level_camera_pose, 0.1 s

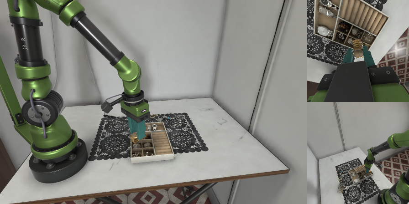R -58 345 480, 5 100 4, 67 0 -74, 32. Camera 1156, 0 43 90, 100 1 0
R486586370505600504567500426032

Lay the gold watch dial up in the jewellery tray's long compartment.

R486586382503600507589500454027
